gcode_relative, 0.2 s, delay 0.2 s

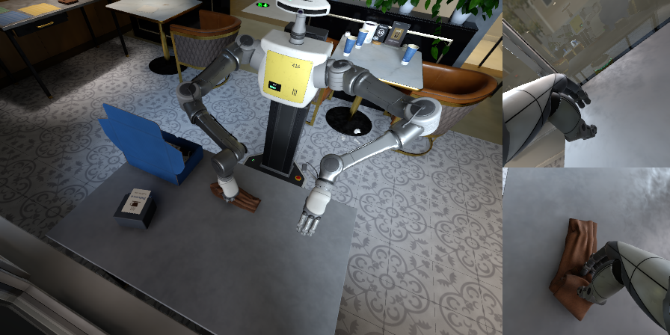R 618 -47 44, -34 -47 -82, 39 72 -57, 23, tips 15 31 134, 25 70 135, 6 71 135, -12 68 131. L 700 314 163, 21 0 -98, -98 -1 -21, 45, tips 14 -20 134, 25 -81 135, 7 -82 135, -11 -82 131. Base. Camera 1178 273 947, -61 -23 -76, -42 90 6

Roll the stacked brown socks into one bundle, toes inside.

T1 G91 G1 X2.7 Y2.8 Z17.2 A3.2 B-2.0 C-1.5 S33.0
T1 M100 (thumb) -0.8 -5.0 0.1
T1 M100 (index) -0.2 5.2 0.3
T1 M100 (middle) 0.0 4.6 -0.1
T1 M100 (ring) 0.0 5.7 0.0
T2 G91 G1 X0.0 Y0.0 Z0.0 A0.0 B0.0 C0.0 S45.8
